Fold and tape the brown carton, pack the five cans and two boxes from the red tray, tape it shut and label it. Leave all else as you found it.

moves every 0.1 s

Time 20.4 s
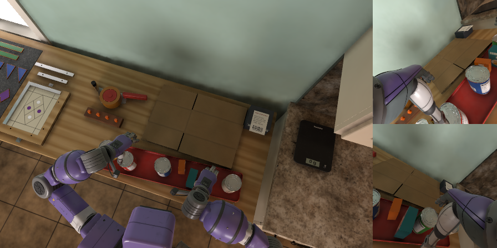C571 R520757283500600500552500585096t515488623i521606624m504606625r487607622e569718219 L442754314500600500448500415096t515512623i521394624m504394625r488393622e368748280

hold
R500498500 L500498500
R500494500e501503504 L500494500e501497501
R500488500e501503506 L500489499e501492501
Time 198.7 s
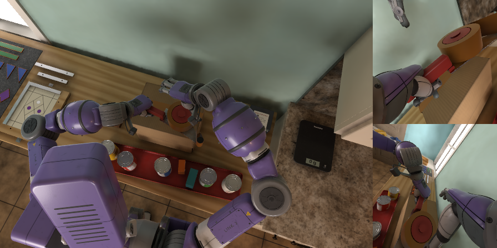C571 R498693339500600500424500565096t517464608i521629607m504630608r488631605e556661264 L464731347505600503439505421000t543426594i520461609m505467572r492473572e374708322

R497500497500497499500t498500499 L500499500499504499500
R488500489499491498500 L501500501498514501500
R479501482499485498500 L502500501497524503500
R476501480499482498500 L501500502497528503500
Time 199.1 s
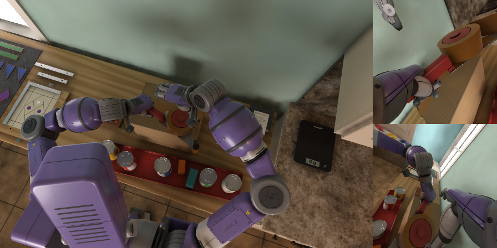C571 R493693335502600499417502556096t515464606i521629607m504630608r488631605e555661265 L464731347502600500426501433000t543426594i520461609m505467572r492473572e374707322

R476500479499481499500 L501500501497528501500
R477500479499482499500e493497507 L501499501497528500500
R476500479499482500500 L501499501497528499500
R477500479499482500500 L500498501498528498500
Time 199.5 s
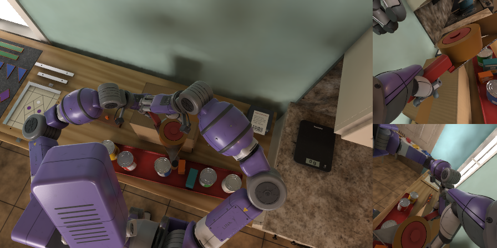C571 R483693326504600499405504531096t515464606i521629607m504630608r488631605e553661268 L464731347498600497405497469000t543426594i520461609m505467572r492473572e375708322

R477500479499482501500 L500499501498528497500
R477500480500482501500 L500498501498529495500
R477499479500482502500 L500498502499528494500
R477499479500482503500e493501509 L499497501499528493500e512501504
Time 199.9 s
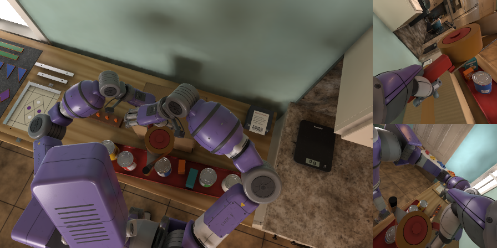C571 R474693318502600500400502506096t515464606i521629607m504630608r488631605e550662272 L464731348501600497400501509000t543426594i520461609m505467572r492473572e379710323

R481499482500485503500 L499497501499524494500
R489500491 L499498500498513496500
L500500500
R500500500500500500500
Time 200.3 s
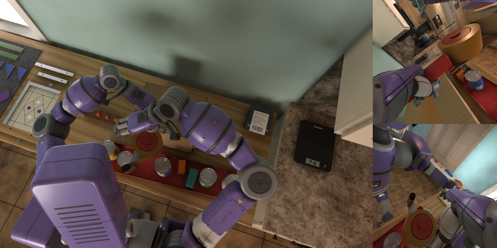C571 R468693313500600500400500492096t515464606i521629607m504630608r488631605e548662274 L464731348506600496405507531000t543426594i520461609m505467572r492473572e381710324

hold
hold
L500498500498500501500
L498498499
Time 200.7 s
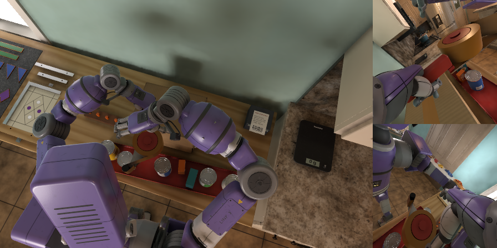C571 R468693313500600500400500492096t515464606i521629607m504630608r488631605e548662274 L464731348505600496405506531000t543426594i520461609m505467572r492473572e382710324

hold
hold
hold
R499515499t500501502i500499502m500499502r500497502
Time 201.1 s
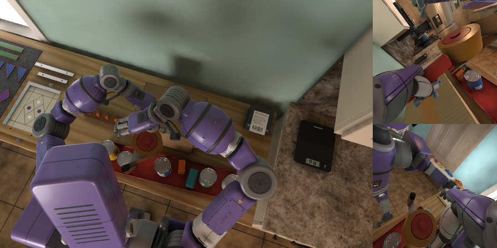C571 R468693313500600500400500492096t515464606i521629607m504630608r488631605e548662274 L464731348505600496405506531000t543426594i520461609m505467572r492473572e381710324

R499530498501502500500t500507506i500493506m500493506r500492507
R499536498502502500500t500512510i500488510m500488510r500487510e509512498
R499531499502502500500t500509508i500495504m500496503r500495504e507509498
R499526499t500507504i500497502m500498500r500497502e505509500 L500499500498500500500
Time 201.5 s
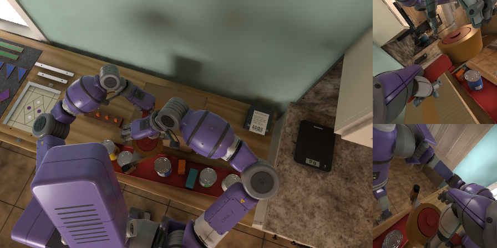C571 R468707313500600502400500495096t515474616i521621614m504622615r488621613e551667274 L464730348505600496405506531000t543426594i520461609m505467572r492473572e381710324

R499521499t500495496i500498501m500497502r500498502e503508501
R500518500t500498498i500496503r500496503e503507501
R500516500t500499500m500496504r500497502e502506501 L500498499
R500510500i500498502 L500497499498500500500
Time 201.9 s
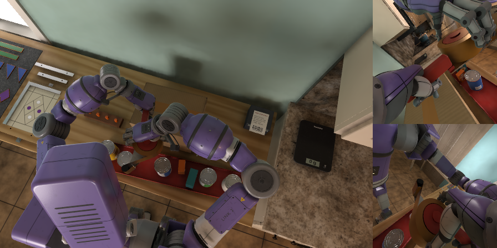C571 R468714313500600502400500495096t515473615i521618617m504618619r488618615e552670274 L464731348505600496405506531000t543426594i520461609m505467572r492473572e382710324

Rt500503502
Rt500506503i500497502m500498501
Rt500518506i500489504m500494501
Rt500501501i500497502m500497502r500497502
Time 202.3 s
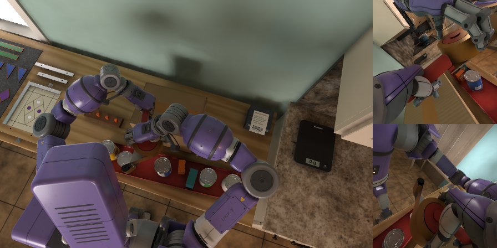C571 R468715313500600502400500495096t515484620i521611620m504614620r488618615e553670274 L464731348505600496405506531000t543426594i520461609m505467572r492473572e382710324

Rt500500501i500498502m500496503r500495503
Rt500492497i500505498r500495503
Rm500495503r500495503
Ri500503498m500495503r500496503
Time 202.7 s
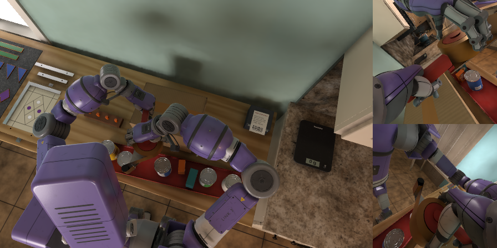C571 R468715313500600502400500495096t515477617i521615619m504610623r488611619e553670274 L464731348505600496405506531000t543426594i520461609m505467572r492473572e382710324

Rm500495502r500496503
Rm500495501r500495502
Rm500495501r500493501
Rm500495501r500494500
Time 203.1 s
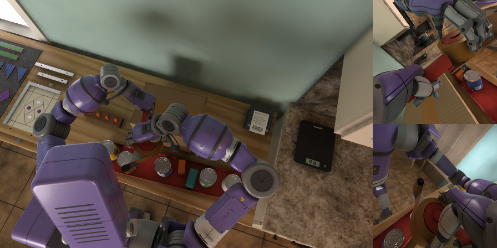C571 R468715313500600502400500495096t515477617i521615618m504604625r488604622e552670274 L464731348505600496405506530000t543426594i520461609m505467572r492473572e382710324

Rt500501500m500499500r500499500
Rt500516505i500491503m500495500
Rt501533508i499482506m500489501
Rt502545506i499475506m500485501
Rm500483501
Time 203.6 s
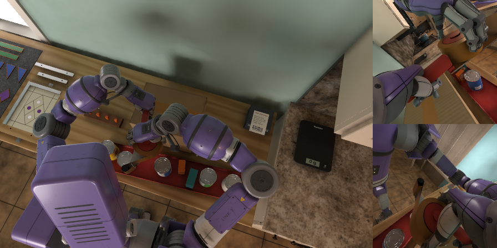C571 R468715313500600502400500495096t516489622i521606622m504604625r488605621e552670274 L464731348505600496405506531000t543426594i520461609m505467572r492473572e382710324

Rt500540502i499478505m500479500r500497500
Rt500540501
hold
Rm501478500
hold
L500500500500499500500t499484480i499505497r500501498
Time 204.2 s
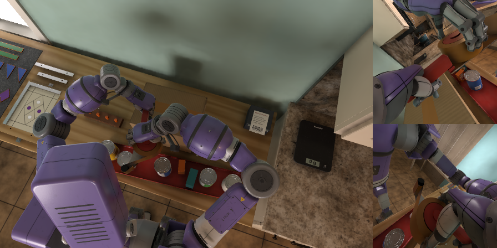C571 R468715313500600502400501495096t516491623i521608622m504605625r488602621e552670274 L464731348505600496405506531000t543426594i520461609m505467572r492473572e382710324

Lt499493493i500502499r500501499
Rt498538500i499475504m501476499 Lt500501500i500499500m500499500r500499500
Rt497537500i499474505r500492501 Lt499500500
L500499500498500500500t499500500i500498501m500498501r500499500
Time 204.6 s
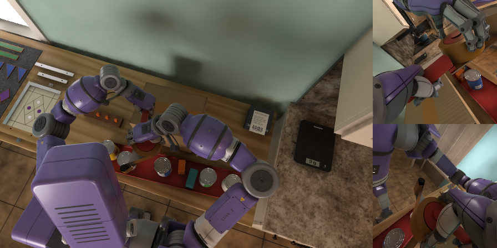C571 R468715313500600502400501495096t517492623i521610621m503607625r487602621e552670275 L464731348505600497405505530000t543429596i520459610m505468572r492472573e381710324

Rt496536500m502473500 Lt500500499i500498501r499499501
Ri499472506r501495501 Lt498516513i501490506m500494518r498489522
Rt495535500i499473505r501498501 Lt485542526i501468513m500472542r496468539
Lt481551526i501461513m499444548r496440541
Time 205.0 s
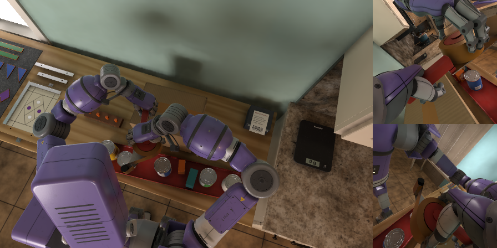C571 R468715313501600502400501495096t515491623i522608621m504606625r488602622e552670275 L464730348504600496405505530000t536455616i521438621m505453605r489453605e382710324

Rr500494501 Lt481548516i500459508m499445531r498451525
Rr500492501 Lt486537505m499463510r500465508
Lt491528500i500483501m499480502r500480502
Lt494520498i500487499m500486501r500485501
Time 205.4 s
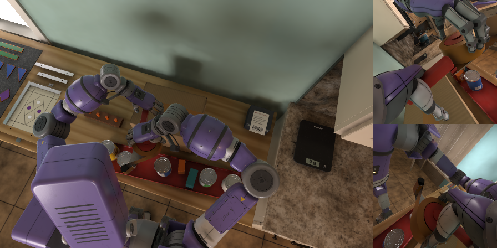C571 R468715313500600502400500495096t515490623i522609621m504606625r487601622e552670275 L464731348505600495405506531086t518503625i521401626m504402625r488403622e382710324

Lt497512497m500490500r500490500
Lt498506498i500495498r500493499
Lt499503499i500497499m500498500
Rt497534500r501495501 Lm500499500r500497500
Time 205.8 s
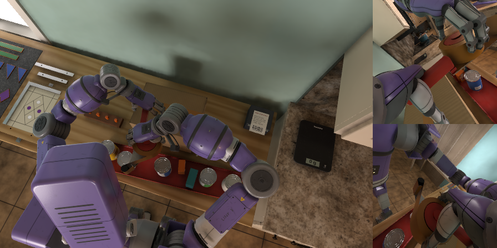C571 R468715313500600502400500495096t514492623i522608621m504606625r487601622e552670275 L464731348505600495405506531096t515512623i521396625m504394625r487394621e382710324

Lt500501500
hold
Ri498473505m501473500r501492501 L500497499
L500479499
R500500500 L500460500
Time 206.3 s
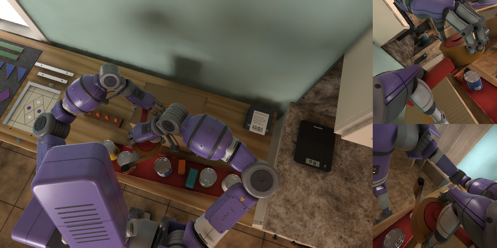C571 R468715313500600502400500495096t514491623i522609621m504607625r488602622e552670275 L464727348504600495405506531096t515512623i521395624m504394625r488393622e382708325

R501504502500504499500t498534500 L499454501500497501500
R504510507499508497500 L496460501500494502500
R508517514498515495500 L490470502500489503500
R511521520497521494500r501494501 L485481503500486504500e486484496
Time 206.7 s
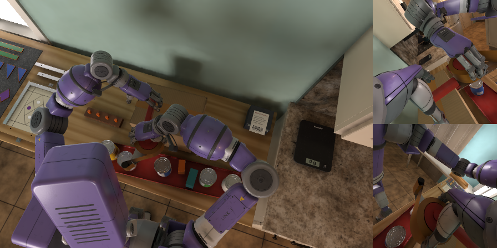C571 R470720316505600500400505507096t515492623i522609621m504606626r488601622e552670275 L462711348502600496403503522096t515512623i521394624m504394625r488393622e383699326

R514519524498525494500 L480488503501484504500
R516513526499525494500 L477492503501483503500
R518508528499526495500e495489499 L473498503500482503500
R519504530499526496500e493486499 L471500502500483503500
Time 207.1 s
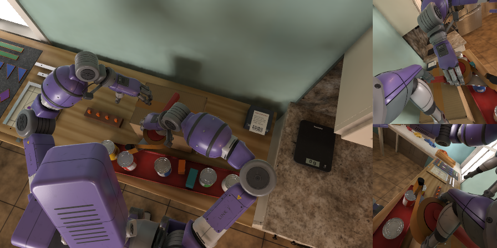C571 R477726326512599493410513542096t515491623i522609621m504606625r488601622e550667275 L452707350498600496400498498096t515512623i521394624m504394625r488393622e374696323

R521500532500525497500t497532500i497472505r501492501 L469502502501483503500
R521498533501525497500 L468504502501483502500
R521495534502525498500 L467505501501483501500
R522494535503526499500e491488501 L466507500501483500500
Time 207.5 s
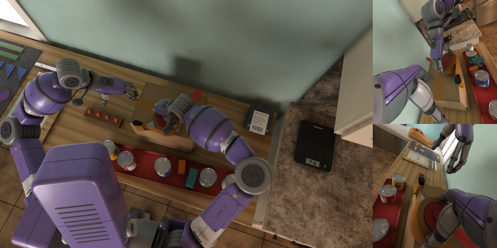C571 R485726340512599489432516571096t516491623i521609621m504606626r488601622e547663276 L439709351496600497404495473096t515512623i521394624m504394625r488393622e362697316

R522494536504526500500 L465507500501483500500
R521494537504526500500t496532500m501473499r501494501 L466506500501483500500
R520497537505526501500 L467505499501483500500
R519499537506525502500 L469503498501483499500
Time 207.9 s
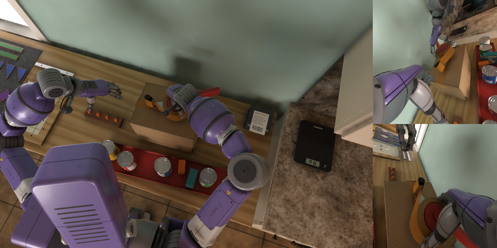C571 R494725355507599490464512592096t516492623i521608621m504606626r487601622e543660278 L425711351497600498414497450096t515512623i521394624m504394625r488393622e349697306

R517501536507524502500e484495510 L471500497502483498500
R515504533507522502500e486500511 L474498497502484498500
R509502522505515502500r502492501e492503508 L483498498501490499500
hold
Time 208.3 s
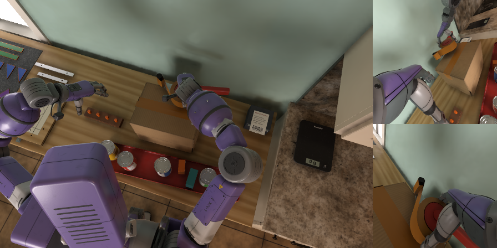C571 R500727368502600496493504600096t516491623i521609621m504606625r487601622e538661282 L414711350500600500426500433096t515512623i521394624m504394625r488393622e341696297

R500498501 L501499500500500500500
hold
hold
hold
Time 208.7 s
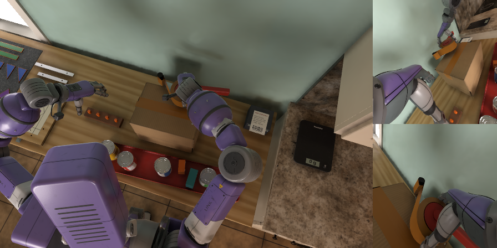C571 R500726369501600497493503600096t516492623i521608621m504606625r488600622e538661282 L414711350500600500426500432096t515512623i521394624m504394625r488393622e341696297

R499498500
hold
hold
hold
B500501500
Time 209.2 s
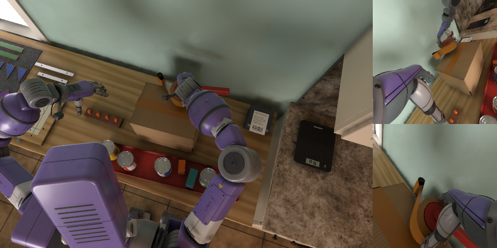C571 R500726369501600497493503600096t516491623i521609621m504606625r488601622e538661282 L414711350500600500426500433096t515512623i521394624m504394625r488393622e341696297

B500503500
B500506500
B500509499
B500512499
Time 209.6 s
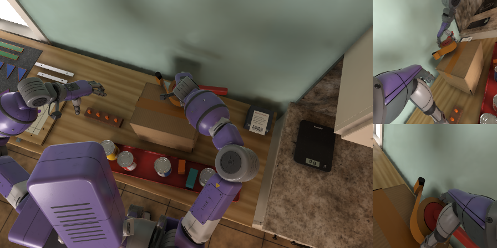C571 R498726369501600497493503600096t516490623i521609621m504606625r488601622e536661283 L413711350500600500426500433096t515512623i521394624m504394625r488393622e339696298

B500516499
B500519499
Rt495533500i499472505m502473500r502494501 B500521498
B499523498
